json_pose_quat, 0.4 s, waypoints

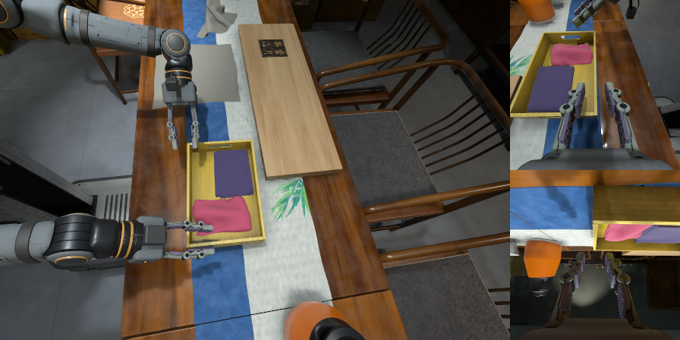R 500 -278 95, 82 -3 -57, 4 100 0, 36. L 466 -23 98, -3 -82 -58, -100 3 0, 36. Camera 556 -377 637, 13 42 -90, 99 -15 8
{"right": {"position": [0.500, -0.278, 0.095], "rotation": [0.461, 0.017, 0.887, -0.006], "gripper": 0.036}, "left": {"position": [0.466, -0.023, 0.098], "rotation": [0.332, 0.617, -0.638, 0.319], "gripper": 0.036}}

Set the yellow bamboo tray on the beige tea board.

{"right": {"position": [0.512, -0.278, 0.076], "rotation": [0.461, 0.016, 0.887, -0.007]}, "left": {"position": [0.465, -0.036, 0.076]}}
